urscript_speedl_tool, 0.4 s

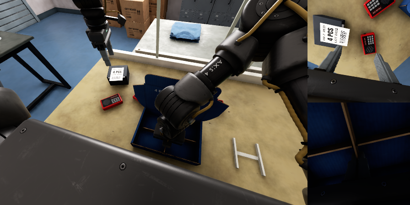R 58 513 136, 0 100 0, 96 0 -28, 2. L -194 295 437, 0 100 -1, 6 -1 -100, 69. Base. Head 17 56. Camera 546, 0 83 56, 100 0 0

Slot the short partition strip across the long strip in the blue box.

speedl(in_tool([-0.005, -0.001, 0.013, 0.00, 0.00, 0.00]), a=5) # right
rq_move(255) # right
speedl(in_tool([0.000, 0.000, 0.000, 0.00, 0.00, 0.00]), a=5) # left
rq_move(94) # left
set_base([0.000, 0.000, 0.000])
set_head([0.00, 0.00])
